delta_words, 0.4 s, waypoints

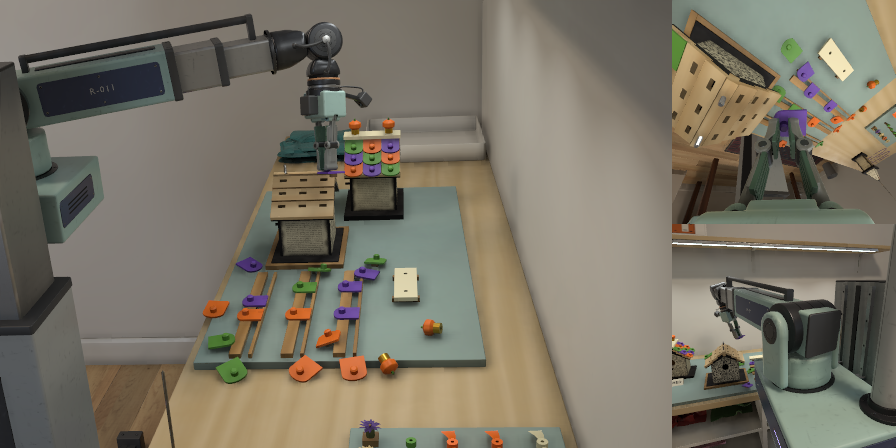R -44 504 1629, -1 96 -28, 60 -22 -77, 11. Base. Camera 730, -2 36 93, 100 5 0

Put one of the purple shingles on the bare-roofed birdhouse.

R left 23 away 128 tipnear 9 cw 25 tipright 9 close 11 B500500500
